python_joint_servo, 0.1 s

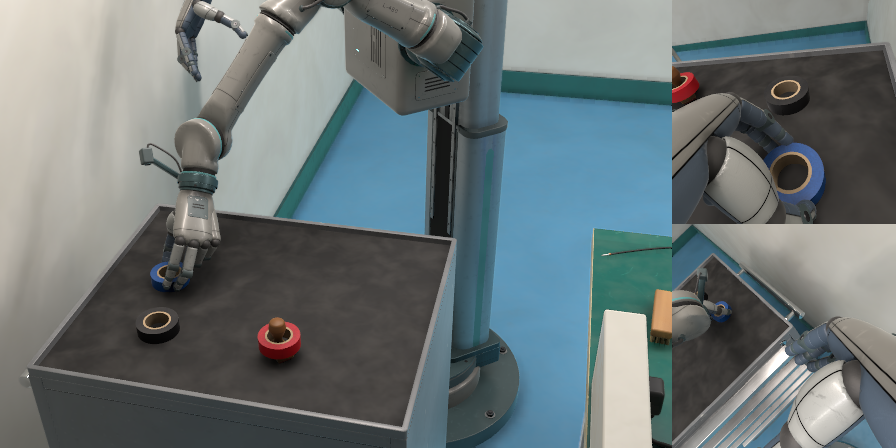R joints 142 45 59 113 119 55 -112, 457 25 246, -33 76 -57, 85 -2 -52, 93, tips 15 -10 122, 21 103 119, 4 105 123, -13 105 119, -28 101 98. L joints 131 -4 -11 87 -46 -31 142, 669 340 23, 40 -7 -91, -14 -99 1, 54, tips 15 -12 122, 24 -81 123, 6 -81 123, -8 -29 69, -17 -30 60. Torso joints 677. Camera 903 1529 873, -34 -76 -55, -90 43 -3
right.servo_j([2.474, 0.792, 1.036, 1.971, 2.081, 0.961, -1.954])
right.gripper.move(0.093)
right.move_thumb(0.015, -0.010, 0.122)
right.move_index(0.021, 0.103, 0.119)
right.move_middle(0.004, 0.105, 0.123)
right.move_ring(-0.013, 0.105, 0.119)
right.move_little(-0.028, 0.101, 0.098)
left.servo_j([2.284, -0.075, -0.184, 1.511, -0.804, -0.548, 2.484])
left.gripper.move(0.054)
left.move_thumb(0.015, -0.012, 0.122)
left.move_index(0.024, -0.081, 0.123)
left.move_middle(0.006, -0.081, 0.123)
left.move_ring(-0.008, -0.029, 0.069)
left.move_little(-0.017, -0.030, 0.060)
torso.move(0.677)

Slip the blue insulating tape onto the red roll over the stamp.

right.servo_j([2.475, 0.792, 1.036, 1.973, 2.080, 0.961, -1.952])
left.servo_j([2.335, -0.041, -0.199, 1.542, -0.805, -0.545, 2.443])
left.gripper.move(0.038)
left.move_thumb(0.016, -0.031, 0.118)
left.move_index(0.023, -0.070, 0.122)
left.move_middle(0.006, -0.069, 0.121)
left.move_ring(-0.008, -0.028, 0.065)
left.move_little(-0.016, -0.030, 0.058)
